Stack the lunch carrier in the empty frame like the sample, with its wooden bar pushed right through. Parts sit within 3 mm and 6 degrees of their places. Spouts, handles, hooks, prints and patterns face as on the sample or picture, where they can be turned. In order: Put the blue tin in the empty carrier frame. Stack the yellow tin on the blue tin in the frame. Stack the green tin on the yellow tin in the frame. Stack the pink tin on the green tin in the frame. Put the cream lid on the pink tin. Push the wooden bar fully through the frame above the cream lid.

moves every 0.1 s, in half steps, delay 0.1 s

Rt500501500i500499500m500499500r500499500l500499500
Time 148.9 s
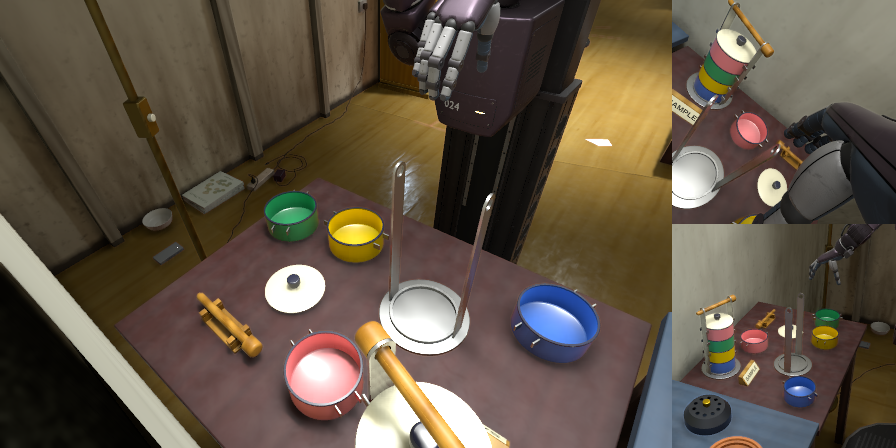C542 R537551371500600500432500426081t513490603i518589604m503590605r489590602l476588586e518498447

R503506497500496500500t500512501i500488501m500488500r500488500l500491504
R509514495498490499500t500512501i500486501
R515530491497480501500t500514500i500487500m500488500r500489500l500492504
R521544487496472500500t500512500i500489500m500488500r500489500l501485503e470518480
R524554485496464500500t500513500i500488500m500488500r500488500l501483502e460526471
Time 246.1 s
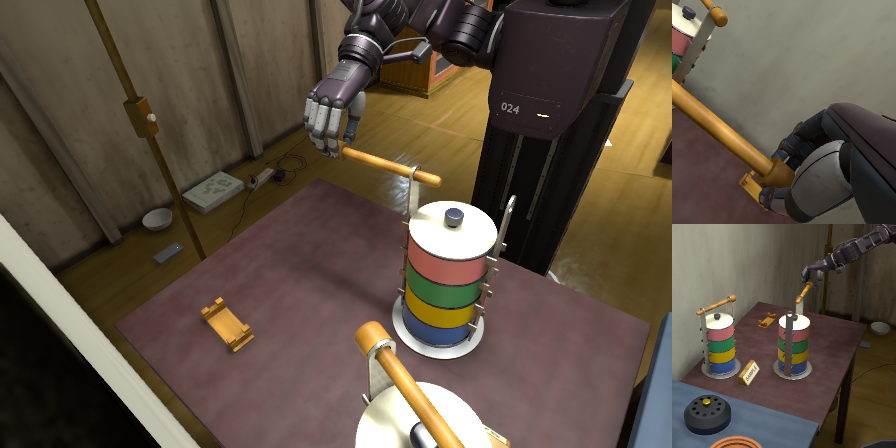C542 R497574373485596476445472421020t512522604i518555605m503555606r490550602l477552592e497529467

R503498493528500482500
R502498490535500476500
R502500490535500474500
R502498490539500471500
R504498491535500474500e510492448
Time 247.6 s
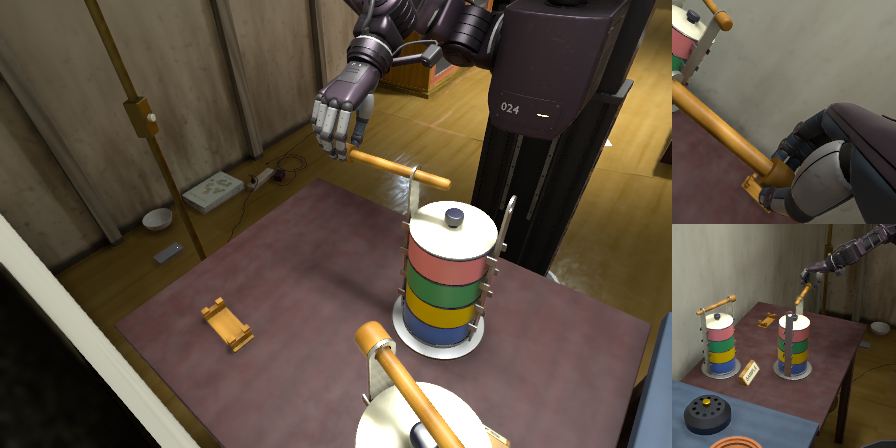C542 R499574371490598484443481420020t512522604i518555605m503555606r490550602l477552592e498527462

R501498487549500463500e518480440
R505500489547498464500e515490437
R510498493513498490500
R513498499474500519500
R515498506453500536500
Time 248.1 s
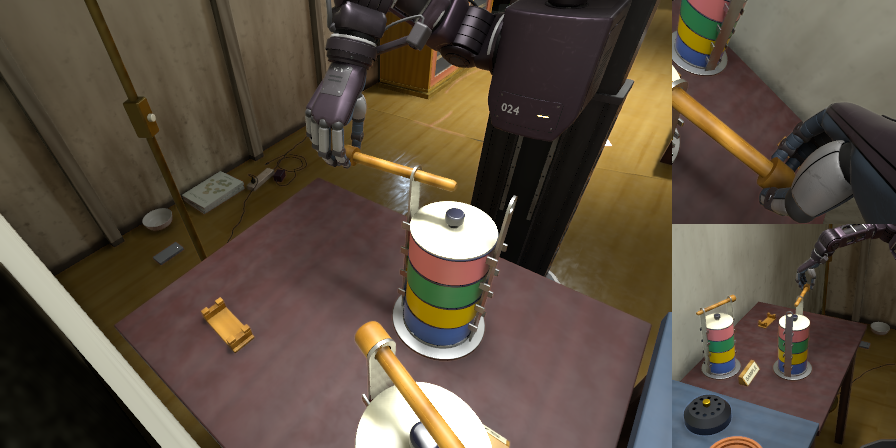C542 R500574370503600503442504418020t512522604i518555605m503555606r490550602l477552592e501524455

R516500507451500537500e488512547
R514500502454500534500e476532533
R512500499461500529500e475536522
R508498497488498508500e494510504
R505498493520500485500
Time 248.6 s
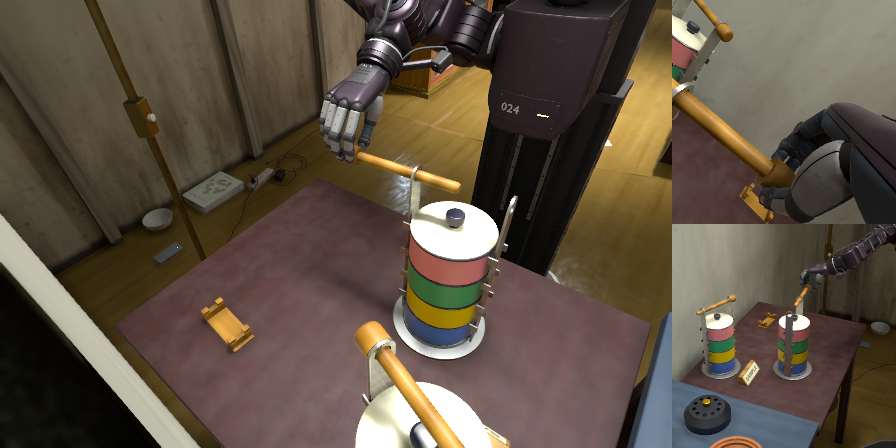C542 R502574370480594471446465423020t512522604i518555605m503555606r490550602l477552592e497528462

R503496488540500469500
R502498486546500466500
R501498487550500461500
R505500489546500466500
R510498493513498490500
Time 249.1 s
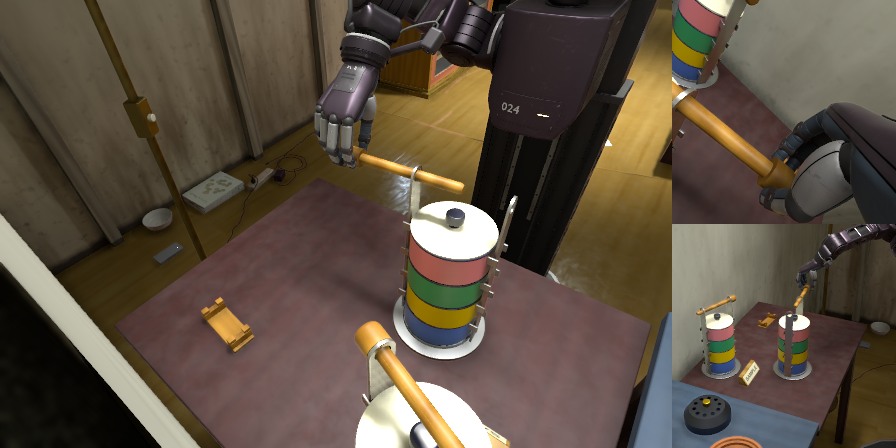C542 R503574368508599509442512419020t512522604i518555605m503555606r490550602l477552592e501524451

R513498499474498519500
R515496506453500536500t503516496e501488553
R514498508451500537500e499494546
R514502504454500534500
R513502499461500529500
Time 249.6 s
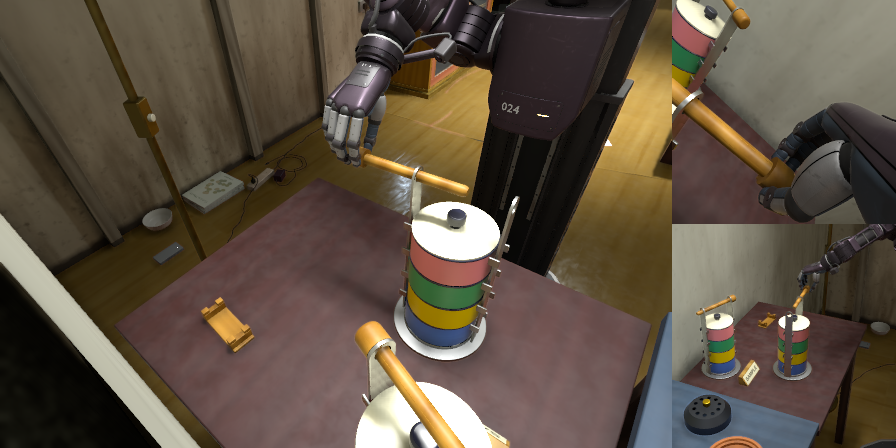C542 R504574368485596478445474421020t513522605i518555605m503555606r490550602l477552592e500523458

R509500495489500506500
R504498491520500485500
R503496488539500471500
R503496488546500466500
R501496487550500461500
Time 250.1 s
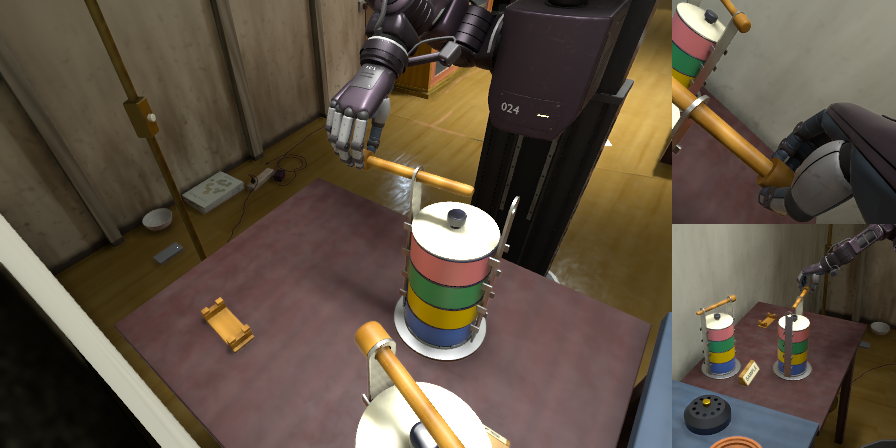C542 R505574367495600492442491419020t513522605i518555605m503554606r490550602l477552592e502521454

R503498488547498464500e511500441
R510500493513498490500
R513500499473500521500
R516498507453500536500e492500549
R516498507452500535500e484514541
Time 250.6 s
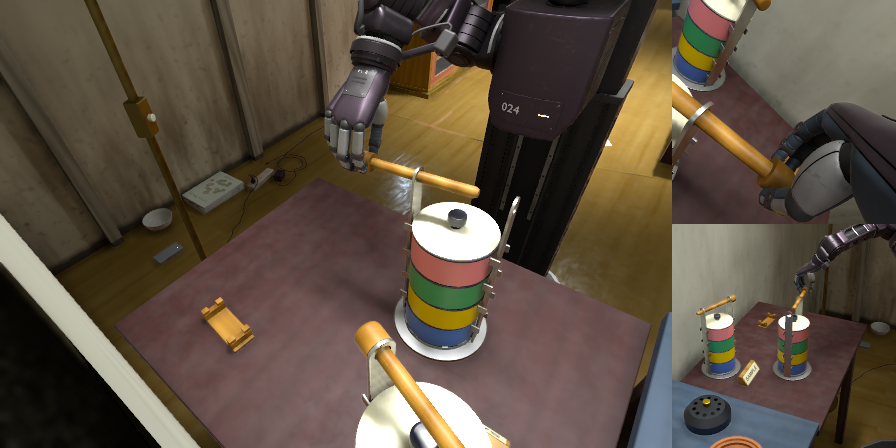C542 R506574366496600494443493418020t513522605i518555605m503554606r490550602l477552592e503520452

R512500503454500534500
R512502499461500529500
R510500498484498511500
R505498493510500491500
R501496492526500481500
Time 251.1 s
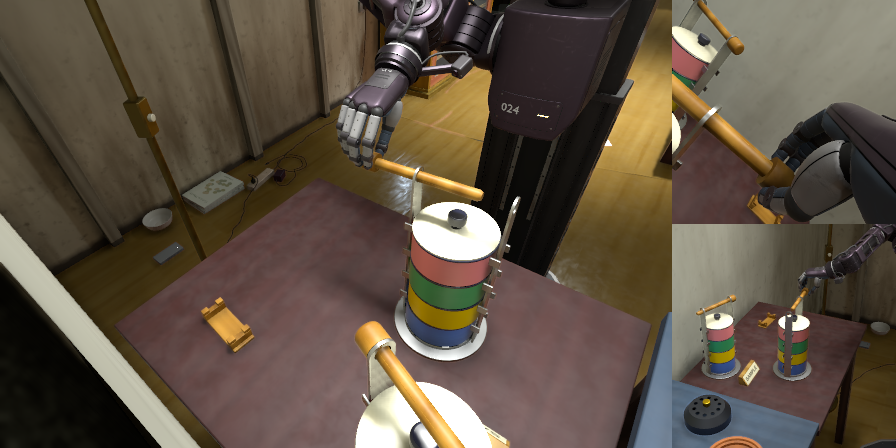C542 R508574365482595474446468422020t513522605i518555605m503554606r490550602l477552592e501523455

R504496491530500476500e517480481
R503498493533500475500
R503498493532500477500
R503498493523498484500
hold
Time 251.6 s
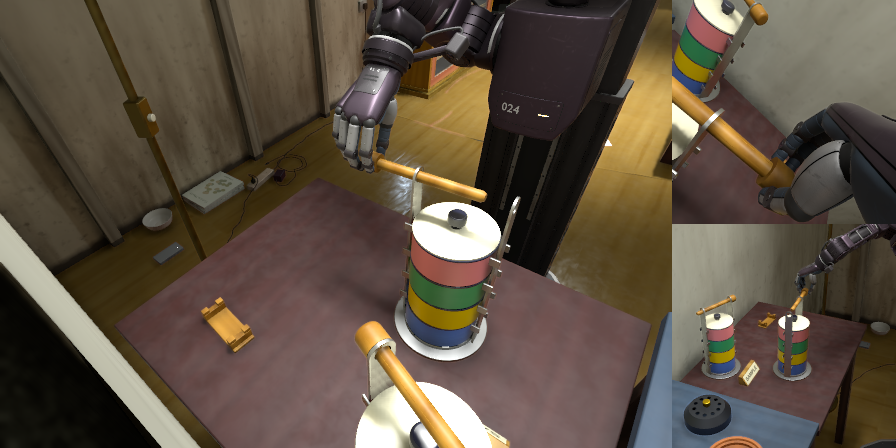C542 R508574364501600499443499418020t513522605i518555605m503554606r490550602l477552592e504520450

hold
R504500502
hold
hold
Rt501517495
hold
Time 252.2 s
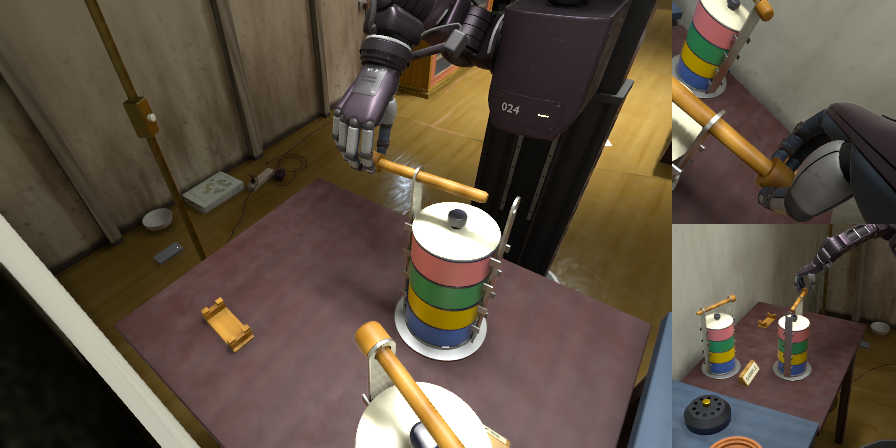C542 R508574364501600499443500418020t513522605i518555605m503554606r490550602l477552592e504520449

hold
R504498500486500511500
R508498501473500521500
R509498504467500525500
R510500502469500526500e499498517
R511502500470500524500e496504509
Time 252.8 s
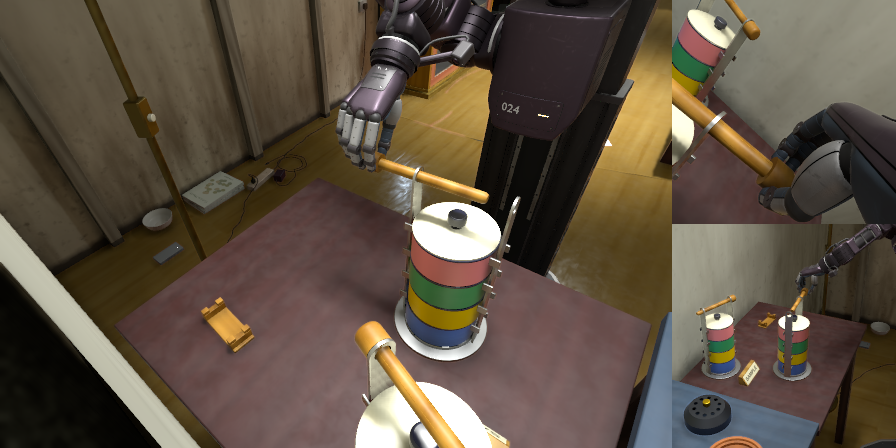C542 R509574364486597480445476420020t513522605i518555605m503554606r490550602l477552592e504520453

R511500500474498519500
R506498496497500501500e489512500
R503498493523500482500e499504487
R503498488542500470500
R503498488546500466500
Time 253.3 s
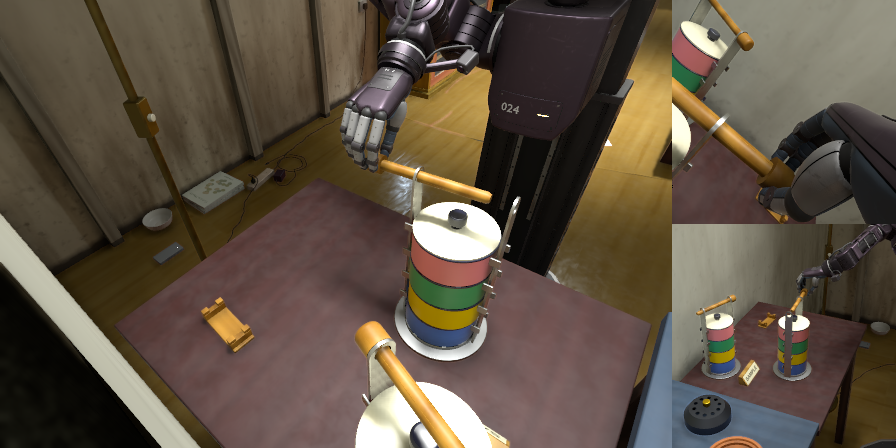C542 R509574364489598485444481419020t512522605i518555605m503554606r490550602l477552592e503521451

R503498488549500463500
R503500488546498466500
R508500492513498490500
R513498499474500519500
R515496506453500536500
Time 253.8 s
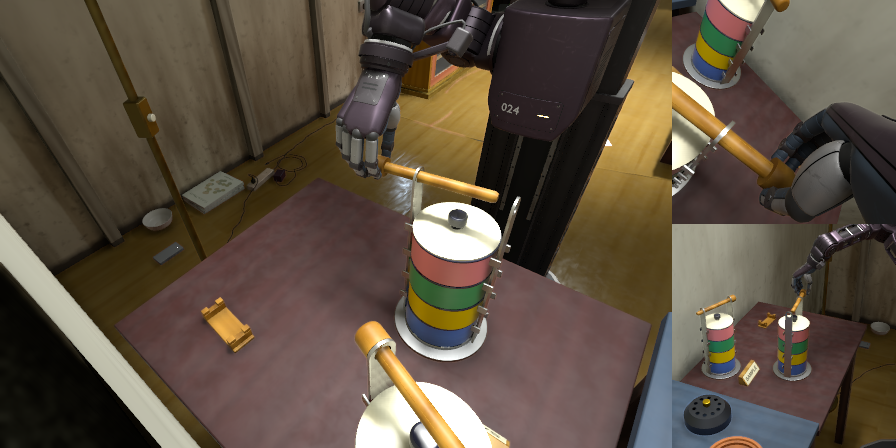C542 R510574362503600503443504418020t512522605i518555605m503555606r490550602l477552592e505521446

R516498507452500535500e504484537
R514502502454500534500e499494522
R513502499461498529500e494504508
R511500496488498508500e502498501
R505498493521500483500e513488490
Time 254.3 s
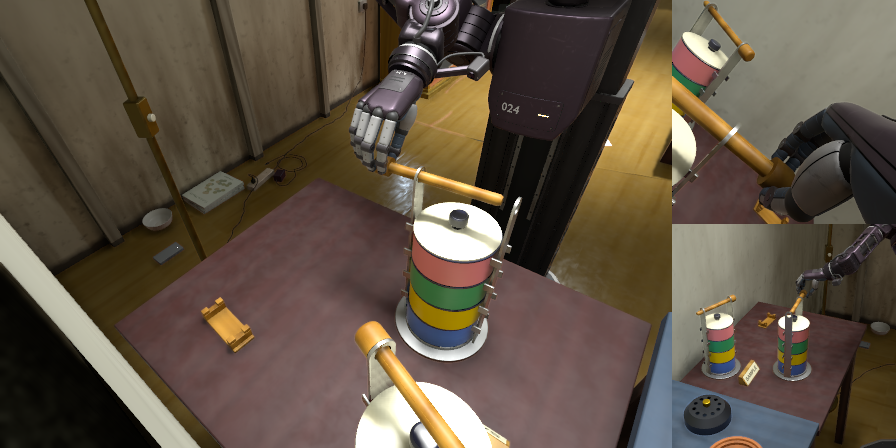C542 R512574362480594471447465423020t512522605i518555605m503555606r490550602l477552592e505519450

R502496490542502470500
R501496487546500466500
R502498486549500463500
R504500486549500463500
R506500492534498473500
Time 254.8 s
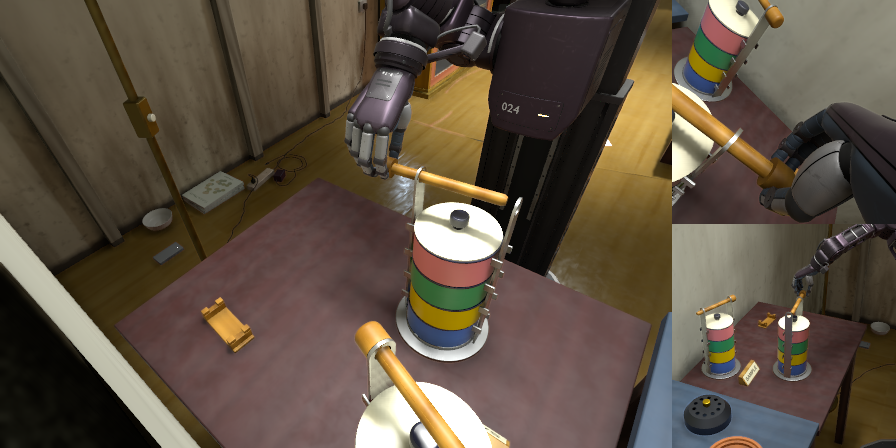C542 R513574361508599510443513419020t511522605i518555605m503555606r490550602l477552592e508519441

hold
hold
hold
hold
hold
R506500501490502509500
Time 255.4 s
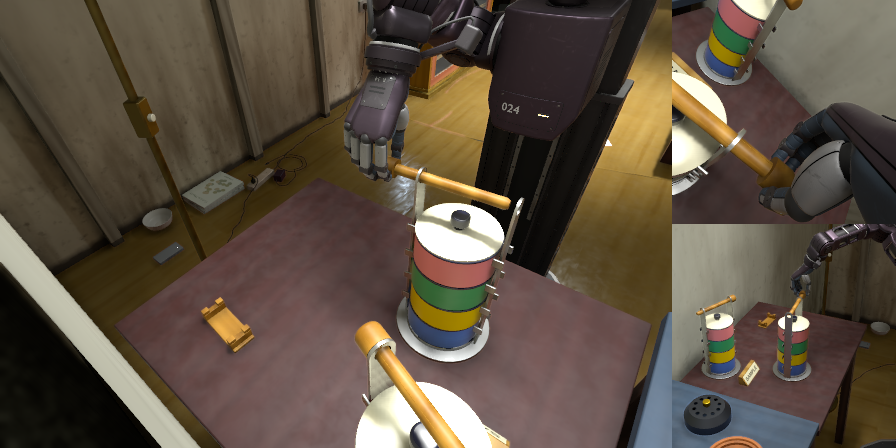C542 R513574360513598516445521419020t512522605i518555605m503555606r490550602l477552592e507520439

R508498501477502516500
R509496504471504522500
R511498505471504522500
R512500503471502522500
R511500500471500520500e496500520
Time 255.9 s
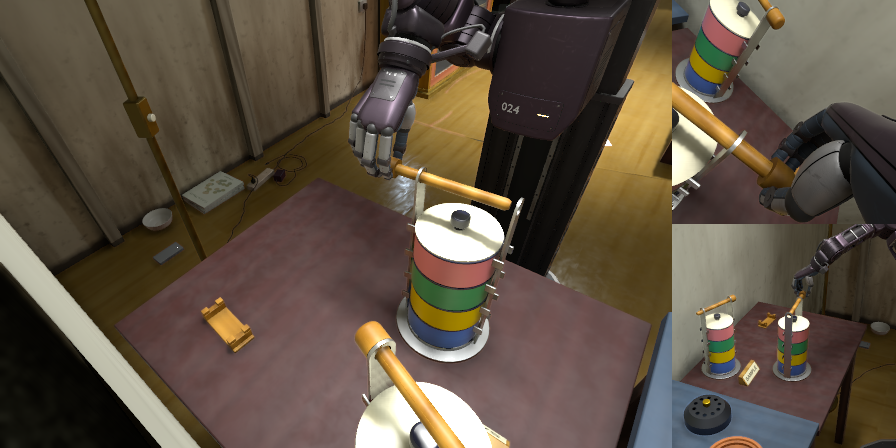C542 R514574360498600496441496419020t512522605i518555605m503555606r490550602l477552592e509516445

R511500500471500522500e491506516
R510500502471500522500e491506509
R510500502471500522500e494504504
R509500500474500519500e494506499
R508500497494500504500e501500498
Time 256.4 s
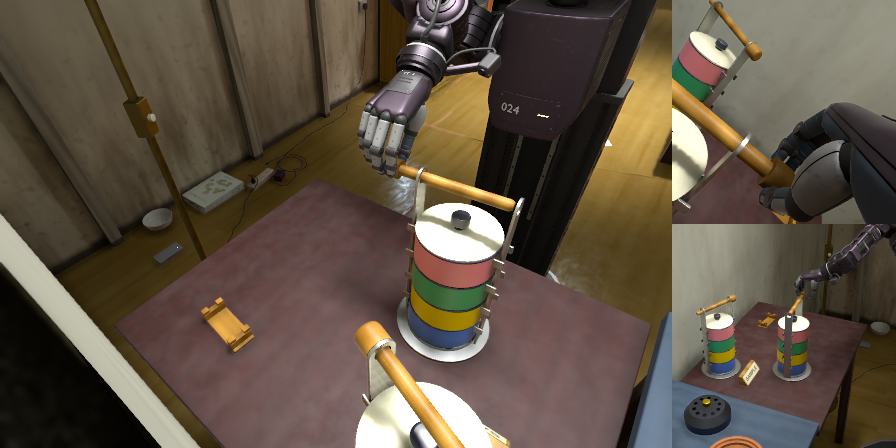C542 R515574360481594472445466424020t512522605i518555605m503555606r490550602l477552592e507518447

R505500493516500489500e508492497
R503498493526500481500e513488495
R503496493529498480500
R503496493529500478500
R504498491529500478500
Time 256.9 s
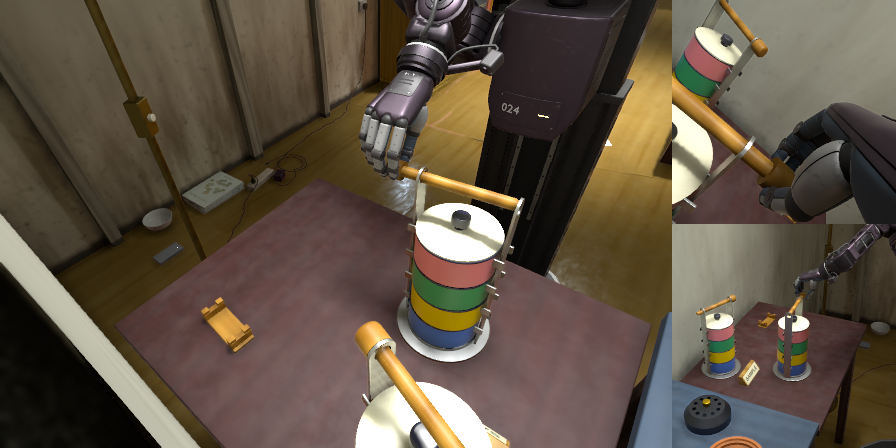C542 R516574359490598485443483420020t512522605i518555605m503555606r490550602l477552592e509516445

R502500490529500478500
R503500493529500478500
R503500493529500478500
R503500493526500481500
R504500495516500488500
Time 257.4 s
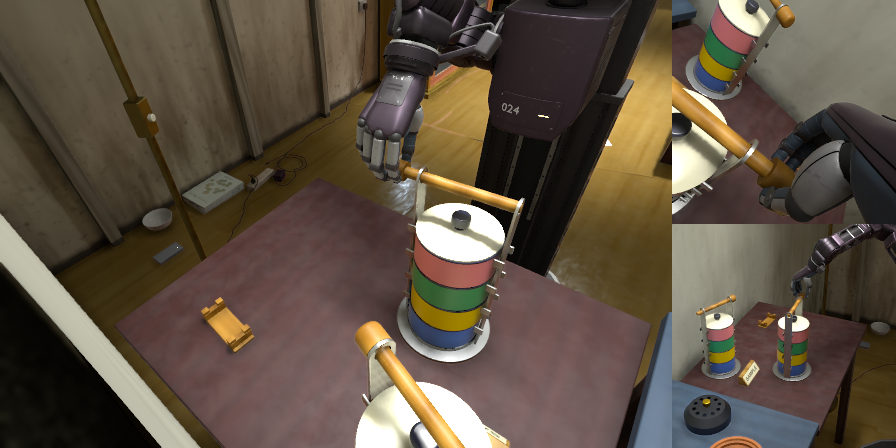C542 R517574358510599511442514420020t512522605i518555605m503555606r490550602l477552592e509520437

R503498499507500494500
hold
hold
hold
R506500501483500514500e506480520
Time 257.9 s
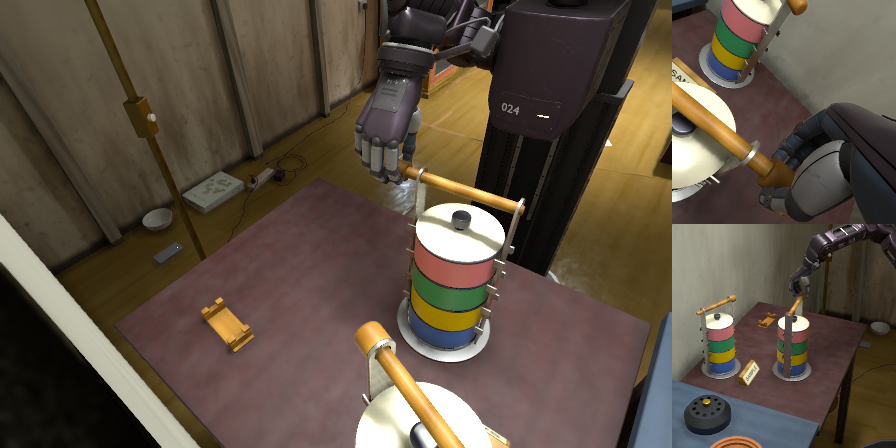C542 R517574358514598516443521421020t512522605i518555605m503555606r490550602l477552592e509520436

R510498502466500527500
R513498506457500533500
R515500506455500533500t503517495i500491497m500494498e505482533
R514502504455500533500e493500521
R514502504457500533500e488510508
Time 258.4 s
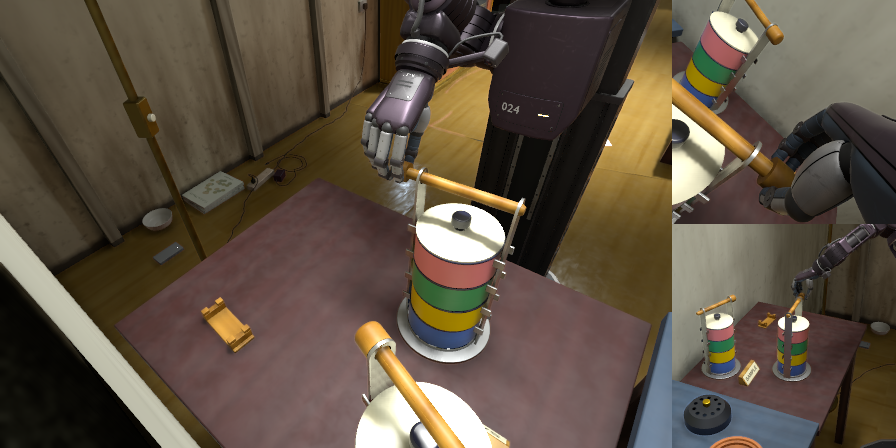C542 R518574358491599486442484420020t513522605i518555605m503555606r490550602l477552592e510515444

R512502503457500533500e489514495
R511502500460500531500e491514485
R509500495488500508500e501502492
R504498491520502485500
R500494489540502469500
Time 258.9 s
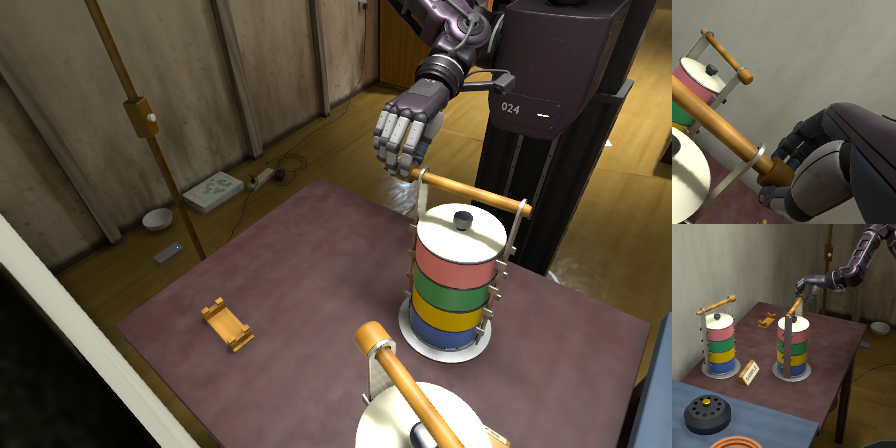C542 R519574358474590464448456427020t513522604i518556605m503555606r490550602l477552592e510516443

R502494490543500467500
R503496488543500467500
R501498487543500467500
R501500487543500467500
R502500490540498469500
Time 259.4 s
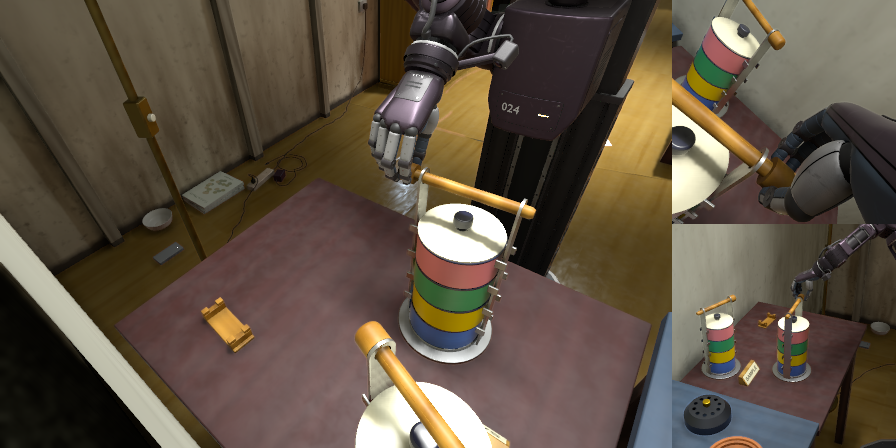C542 R519574356501600500441500420020t513522604i518555605m503555606r490550602l477552592e511517438

R507500494516498488500
R509500500489500510500e509484510
R511498505471500522500e514470528
R511498505467500525500
R510500502467500525500
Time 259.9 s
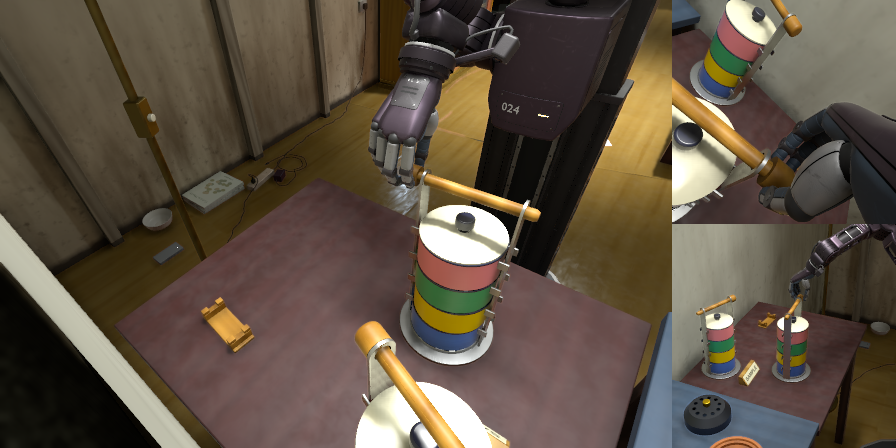C542 R520574356501600500441501419020t513522604i518556605m503555606r490550602l477552592e513514439

R510500502471500522500
R508498501481500513500
R506500501491500505500
hold
hold
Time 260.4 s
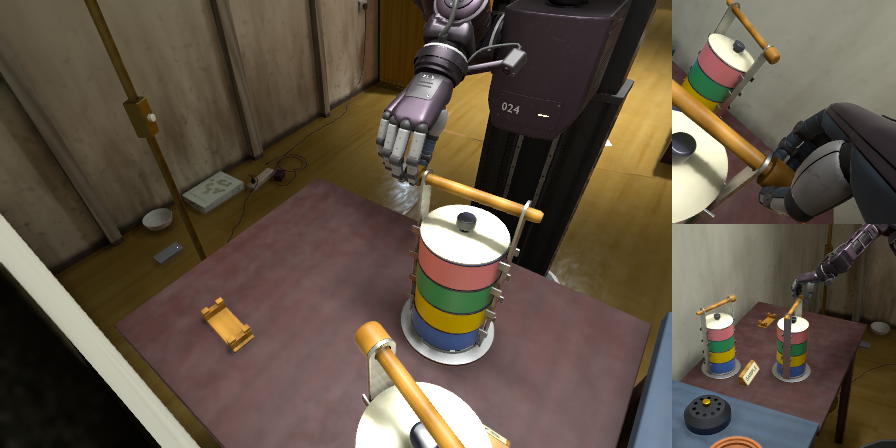C542 R521574356489598482442479421020t513522604i518556605m503555606r490550602l477552592e514512441

hold
R502498496512500492500
R501498494525500483500
R501500492532498477500
R503500493533498475500
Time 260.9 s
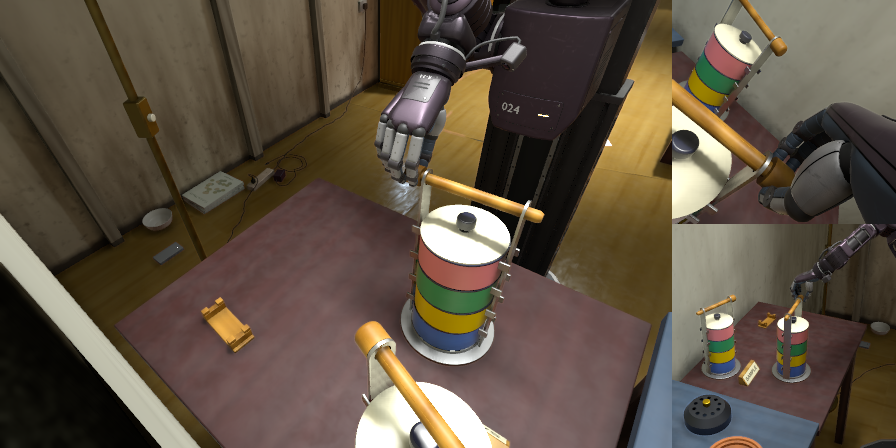C542 R521574355498600496441496419020t513522604i518555605m503555606r490550602l477552592e514514438

R503500493533500475500
R505500493528500477500
R507500494507498494500t501516495e504502491
R509498500484498512500
R509496504472500525500
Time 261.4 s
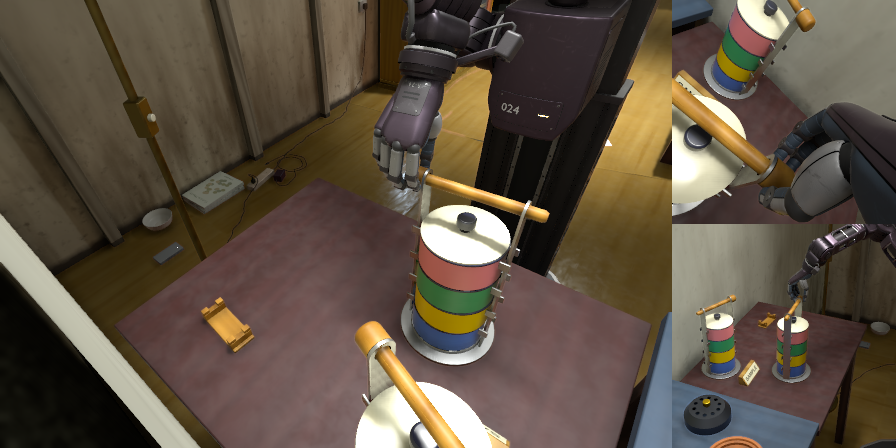C542 R522574354508599508443511419020t513522604i518555605m503555606r490550602l477552592e514516435

R509498504467502525500
R510500502467500525500e509482519
R510500502470500524500e498494514
R508500501480500515500
hold
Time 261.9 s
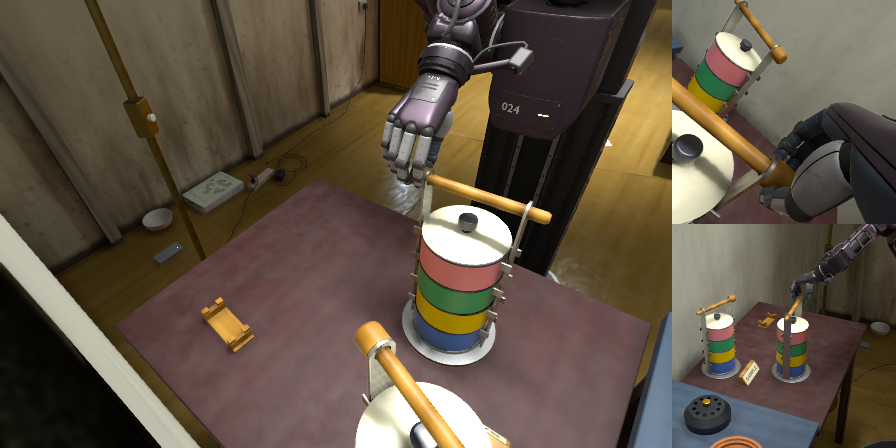C542 R523574355489598483443480420020t512523604i518556605m503555606r490550602l477552592e515512439

hold
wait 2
R502500501
R499500502
R502500501
Rt501512497i500493498m500495498
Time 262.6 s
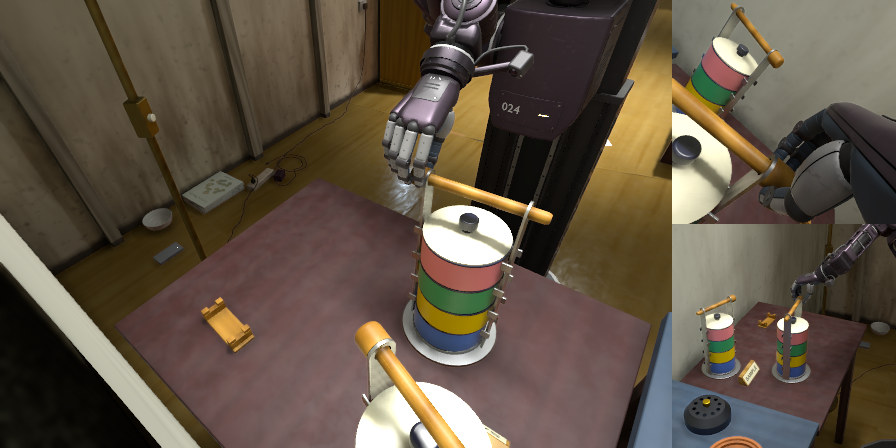C542 R523574355488598483443479421020t513522604i518556605m503555606r490550602l477552592e515513439

Rt500504499i500498499m500498499
Rt500499500i500501500m500501500r500501500l500501500
Rt500497500i500503500m500503500r500504500l500504500
Rt500495500i500505500m500505500r500506500l500506500
Rt500490500i500511501m500511500r500513500l500512500
Rt500492500i499507501m501509500l500511500
R503498499t500496500r500510500l500510500
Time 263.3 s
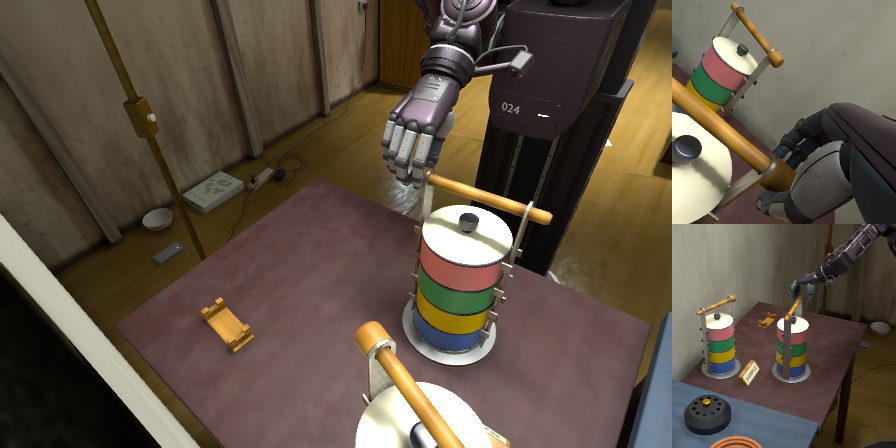C542 R523574355488598483443479421038t513514605i518565605m502564606r490560602l477561592e515513439

hold
hold
Rm500499500
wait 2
R503486503
R503468508t500495500i500505500m500506500r500505500l500505500
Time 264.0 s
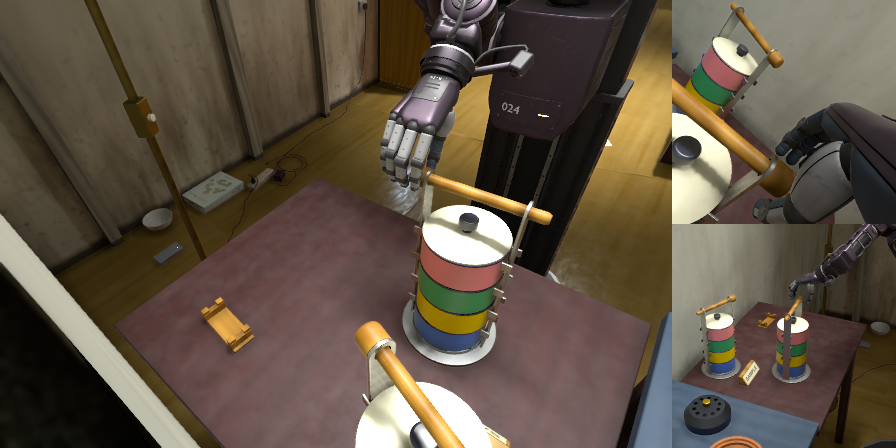C542 R523574355488598483443479420041t513512604i518566606m503566606r490567602l477569592e515512440

R504444515t500492500i500508500m500508500r500508500
R506426520
R508418521l500503499
R507422518e515478535
R507440514e515484526
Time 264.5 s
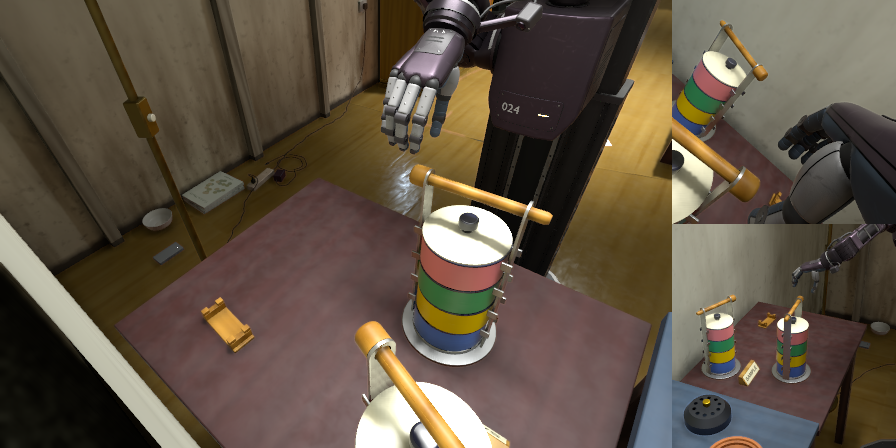C542 R524558359488598482443479421057t513505605i518574606m503574606r489574602l477575592e517508448

R505458509e510490517
R503478503
hold
hold
hold
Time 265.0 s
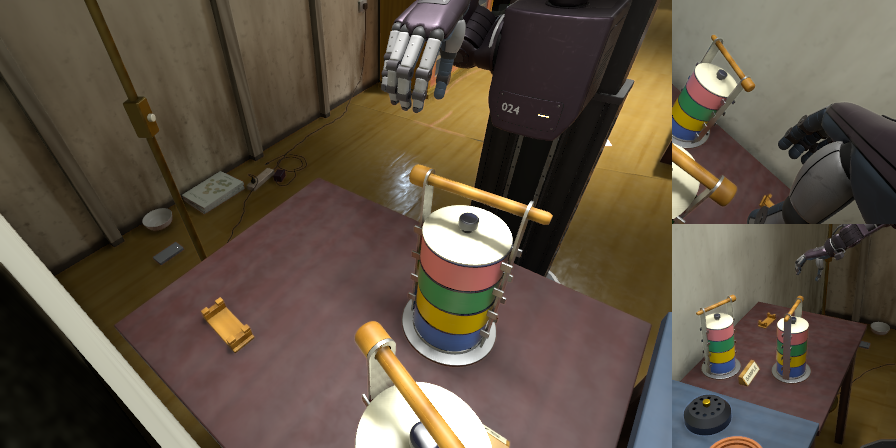C542 R524551360488598483443479421057t513504605i518574606m503574606r489575602l477576591e518506451

hold
hold
hold
hold
hold
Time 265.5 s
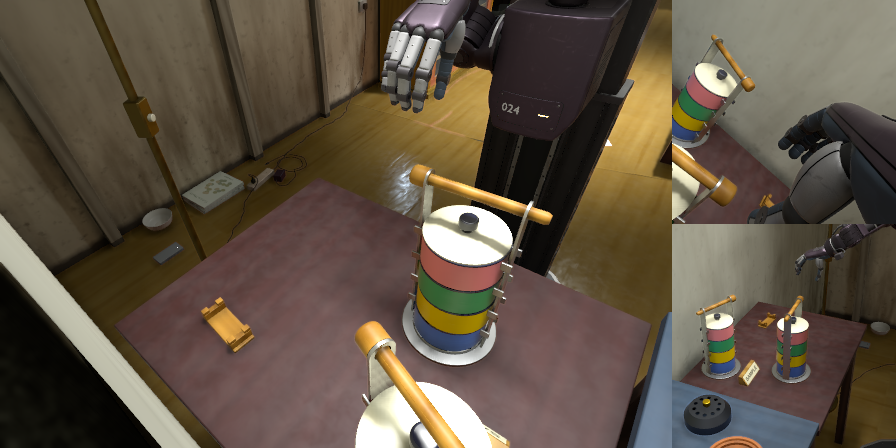C542 R524551360488598483443479421057t513504605i518574606m503574606r489575602l477576591e518506450

hold
hold
hold
hold
hold
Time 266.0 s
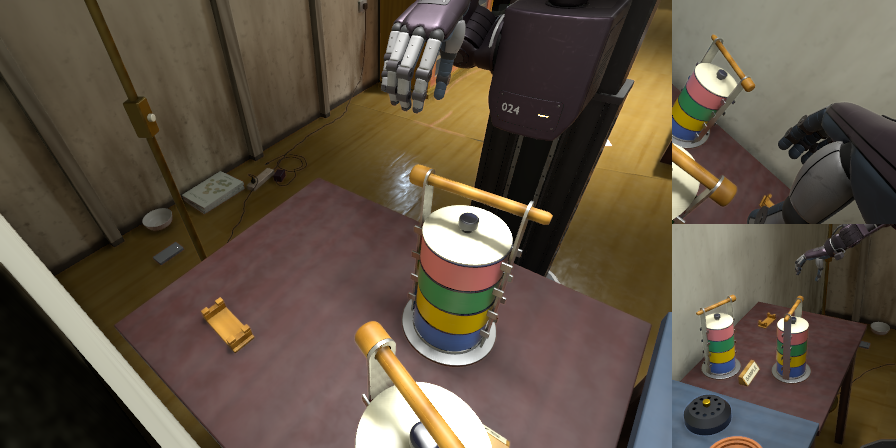C542 R524551360488598483443479421057t513504605i518574606m503574606r489575602l477576591e518506450

done
